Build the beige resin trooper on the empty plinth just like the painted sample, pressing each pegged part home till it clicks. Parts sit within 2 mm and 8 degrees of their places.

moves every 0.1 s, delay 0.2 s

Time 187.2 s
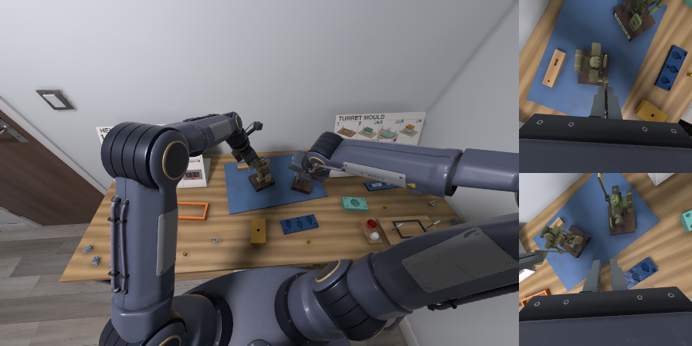C551 R535629351495591542591521465015e583541273 L494642373532594512550493414002e457551299

L499503499499500500500
L499503499499497500500
hold
L499503498
L499503498500502501500
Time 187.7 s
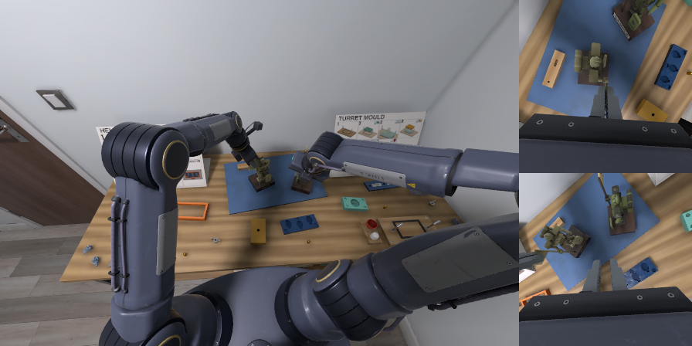C551 R535629351495591542591521465015e583541273 L494642373533594511549493413002e456552299

L499503499500503501500
hold
L499503500499498500500
L499503500499496500500
L499503499500498501500
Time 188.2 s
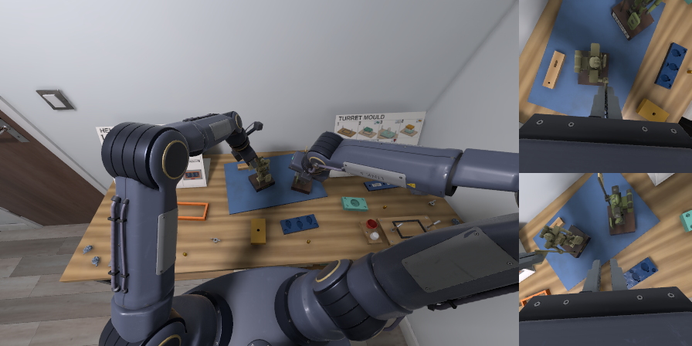C551 R535629351495591542591521465015e583541273 L494642373533594511548493412002e456552299

L501503498501502501500
L501503498500504501500
hold
L500503499500499500500
L499503498500496500500
